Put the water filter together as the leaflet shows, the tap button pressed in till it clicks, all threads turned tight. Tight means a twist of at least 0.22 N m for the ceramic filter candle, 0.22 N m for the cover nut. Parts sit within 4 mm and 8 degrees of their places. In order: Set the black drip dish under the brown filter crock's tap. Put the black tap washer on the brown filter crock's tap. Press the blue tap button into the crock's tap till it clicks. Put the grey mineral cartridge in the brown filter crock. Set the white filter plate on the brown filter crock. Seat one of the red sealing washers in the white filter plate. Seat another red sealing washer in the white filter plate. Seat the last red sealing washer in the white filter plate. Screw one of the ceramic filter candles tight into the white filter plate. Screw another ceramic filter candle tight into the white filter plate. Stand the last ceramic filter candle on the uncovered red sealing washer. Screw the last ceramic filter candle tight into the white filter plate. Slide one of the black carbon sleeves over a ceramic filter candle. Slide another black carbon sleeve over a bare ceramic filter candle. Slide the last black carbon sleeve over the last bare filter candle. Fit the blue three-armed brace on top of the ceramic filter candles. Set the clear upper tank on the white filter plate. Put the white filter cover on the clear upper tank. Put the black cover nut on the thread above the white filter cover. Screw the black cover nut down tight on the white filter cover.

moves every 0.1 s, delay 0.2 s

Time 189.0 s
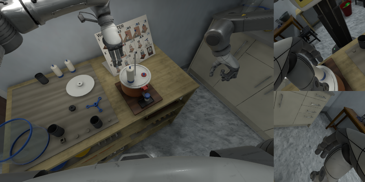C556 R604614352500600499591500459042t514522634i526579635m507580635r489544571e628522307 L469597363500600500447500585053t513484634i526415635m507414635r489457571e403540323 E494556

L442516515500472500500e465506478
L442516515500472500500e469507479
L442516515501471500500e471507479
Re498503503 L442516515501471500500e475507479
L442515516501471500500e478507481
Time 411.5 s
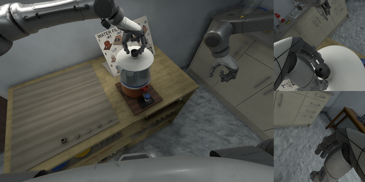C556 R604615352500600499591500459042t514522634i526579635m507580635r489544571e628522307 L496588367498600498404498471041t514478634i526420636m506421635r489456569e396540320 E494556

L499499498501446499500t500498500i500503500m500501500r500500501
L500498498501446500500t501495500i500506500m500505500
L500499498501449501500
L500499499502467501500t501496500i500506500m500505500
L500499499501486501500t500501500i500505500m500505500
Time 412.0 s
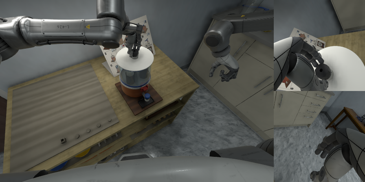C556 R604615352500600499591500459042t514522634i526579635m507580635r489544571e628522307 L496587367502600498472498404039t514477634i526422636m506421635r489456571e401544322 E494555

Lt500499500i500501500m501500500
Lt500494499i499502499m500501499r500500499
Lt501490499i499503499m500502499r500500497
Lt500493499i499503499m500502499
L499499499501503500500t500493499i499504499m500502500r500500497
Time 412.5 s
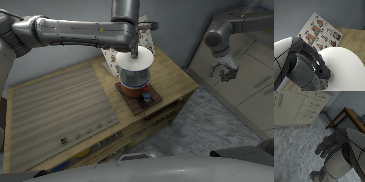C556 R604615352500600499591500459042t514522634i526579635m507580635r489544571e628522307 L496587367502600499502499400033t514476634i526427636m507426635r489456571e407544325 E494555

L499499500500522500500t500491498i499505499m500503499r500500497
L499499500500543500500t501490498i499506499r500500497
L498499499500553499500t501488497m500504499r500499497e466497485
L498499499500555499500t501486497i500506499r500499497
L499499499500554499500t501485497i499508498m500505499r500499497
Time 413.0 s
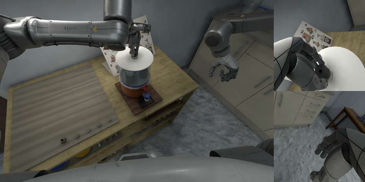C556 R604615352500600499591500459042t514522634i526579635m507580635r489544571e628522307 L496587367500600499470499405031t514475634i525428635m507428634r489456566e401545322 E494555

L499499500500552498500t501485497i499509498m500506498r500499497
L499499500499552498500t500486497
L499499499499552499500t500488497i499507498m500505498
L499499499499553499500t500495499i499503499m500502499
L500499499499553499500t500501500i499500500m499500500r500501501
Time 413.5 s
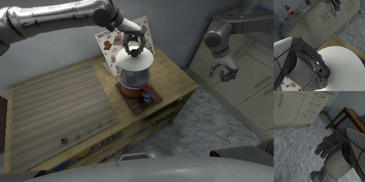C556 R604616352500600499591500459042t514522634i526579635m507580635r489544571e628522308 L496588367499600498403499475030t515473634i526427636m507427635r489455561e396542320 E494555

L500499498500537500500i499500500m500499500
L500499498500515500500t500501500i501500500
L498499497499487501500t500501500i501500500
L497499498499461501500t500503500i500498500m500497500
L497498498500449500500t499506500i500494500m500495500r500500502
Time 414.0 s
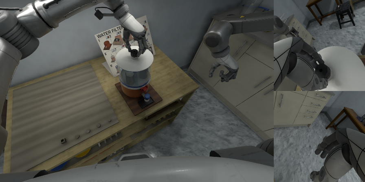C556 R604616352500600499591500459042t514522634i526579635m507580635r489544571e627522307 L496588367499600499411500546033t514474634i525425636m507426635r489456562e410546325 E494555

L498498498501447499500t499505500i499494499m500495500r500501505
L500499498501449499500t500502500i500496499m500496500r500501506
L501499498501450499500i500499500r500501506e490508495
L501499498501449499500m500499500r500500504
L500499498501447499500
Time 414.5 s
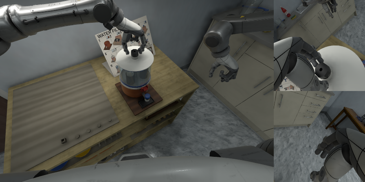C556 R604616352500600499591500459042t514522634i526579635m507580635r489544571e628522307 L496588367499600498408498462044t514480634i525419635m507420635r489457567e395541319 E494556

L499498498501446500500t501496500i500502500m500503500r500500502
L500499498501445500500t501495500i500505500m500506500r500500501
L501499498502457500500i500505500m500509500
L500499498501478501500t501496500i500505500m500504500
L499499499500504501500t500502500i500506500m500504500
